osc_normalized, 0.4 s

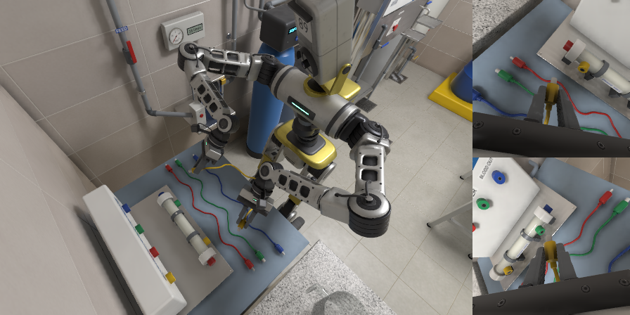R 473 -129 167, 65 -7 -76, -50 -79 -35, 19. L 465 119 118, 63 13 -77, 35 -93 13, 19. Base. Camera 693 303 911, -40 -42 -82, -76 65 4

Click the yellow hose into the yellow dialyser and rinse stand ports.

[0.424, 0.196, 0.099, 0.116, -0.101, 0.390, 0.99, 0.195, -0.208, -0.192, -0.042, -0.033, -0.420, 1.00, 0.000, 0.000, 0.000]
